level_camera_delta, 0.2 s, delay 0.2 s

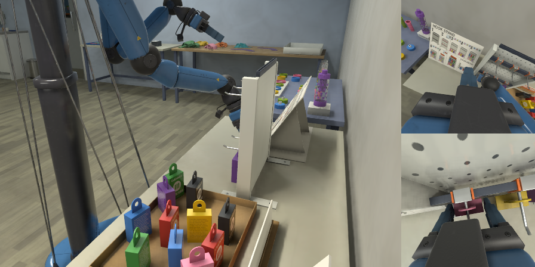R 194 449 1052, 46 87 -20, -40 0 -92, 71. L 77 103 1243, 83 54 -14, -13 -7 -99, 0. Base. Camera 1301, 0 38 93, 100 0 0

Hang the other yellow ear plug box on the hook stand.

R475471506501501497500 L500500500500500500501 B500500500
